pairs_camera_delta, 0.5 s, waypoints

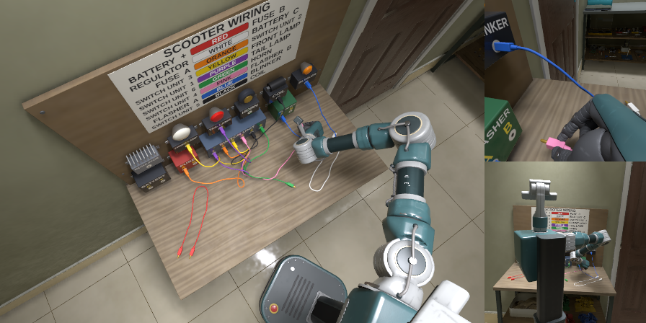R 246 -144 1181, -29 -25 92, 89 -43 17, 1, tips 17 35 124, 17 55 126, 7 45 62, -10 43 56, -22 42 51. Base. Camera 1127, 0 -34 -94

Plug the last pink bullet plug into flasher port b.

position x=-18 y=-28 z=+17 rotation rx=+0.1 ry=-1.6 rz=-4.2 grip=-1 thumb thumb_x=+1 thumb_y=+15 thumb_z=-5 index index_x=+2 index_y=-16 index_z=-7 ring ring_x=+0 ring_y=+0 ring_z=+0 little little_x=+0 little_y=+0 little_z=+0 | base forward=+0 left=+0 turn_left=+0.0
